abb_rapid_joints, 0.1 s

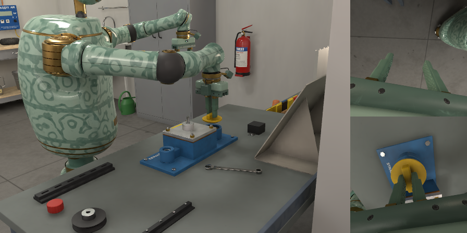R joints 91 14 -89 81 -131 107 -17, 514 -37 105, 1 -1 -100, 77 -64 1, 13. L joints 89 80 -70 103 137 -129 18, 420 462 212, 0 0 -100, -77 -63 0, 60. Torso joints 330. Base. Camera 416 -1245 491, -3 95 -31, 100 2 -4
T_ROB_R: MoveAbsJ [90.8,14.1,-89.2,81.1,-130.7,107.3,-17.2], vmax, fine, tool0;
T_ROB_R: g_MoveTo 13.3;
T_ROB_L: MoveAbsJ [89.3,79.6,-69.7,102.6,137.4,-128.6,18.2], vmax, fine, tool0;
T_ROB_L: g_MoveTo 60.0;
Set_torso [330.0];
Set_base [0.0,0.0,0.0];

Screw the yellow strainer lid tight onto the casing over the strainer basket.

T_ROB_R: MoveAbsJ [90.5,14.2,-89.3,81.2,-130.8,107.0,-17.1], vmax, fine, tool0;
T_ROB_R: g_MoveTo 0.4;
Set_base [0.0,-0.1,0.0];
